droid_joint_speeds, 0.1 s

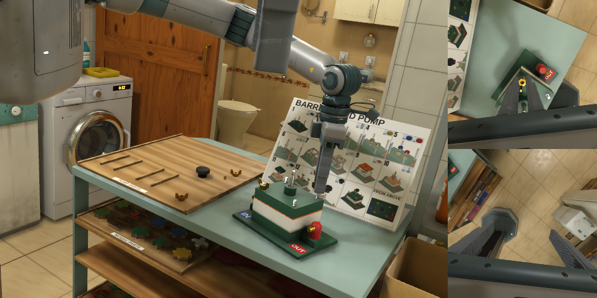R joints 125 58 -98 126 -62 97 -112, 435 -290 496, 0 0 -100, 0 -100 0, 128. L joints 77 43 -94 90 -100 77 46, 642 279 138, 0 0 -100, -6 -100 0, 15. Torso joints 902. Camera 411 -687 530, -1 95 -32, 99 5 11

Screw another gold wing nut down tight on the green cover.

[0.00, 0.00, 0.00, 0.00, 0.00, 0.00, 0.00, 0.00, -0.04, -0.03, -0.01, -0.05, -0.03, -0.04, -0.01, 1.00, 0.000]
